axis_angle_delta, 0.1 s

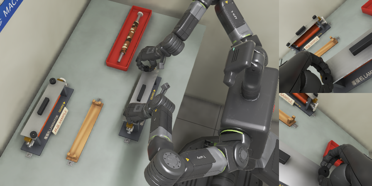R 485 -126 117, -1 0 -100, 100 -2 -1, 19, tips 16 31 123, 24 64 124, 6 66 125, -10 40 62, -21 40 55. L 443 130 118, 0 0 -100, -100 2 0, 20, tips 16 -30 124, 23 -64 125, 6 -66 125, -10 -40 61, -21 -40 55. Base. Camera 219 783 1456, 16 -49 -85, -95 -33 1

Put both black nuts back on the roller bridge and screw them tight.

right position: 0.1 0.1 0.2; rotation: -0.02 -0.02 -1.00 23.5; gripper: 0.4; thumb: 0.2 2.7 -1.1; index: -0.2 -1.2 -0.4; middle: 0.0 -1.6 -0.7; ring: 0.0 0.0 -0.3; little: 0.0 0.0 -0.2
left position: 0.0 0.2 0.1; rotation: 0.00 0.00 -1.00 23.5; gripper: 0.5; thumb: -0.1 -1.2 -0.4; index: -0.1 0.7 -0.2; middle: 0.0 0.7 -0.3; ring: 0.0 0.0 -0.3; little: 0.0 0.0 -0.2
base: 0.0 0.0 0.0
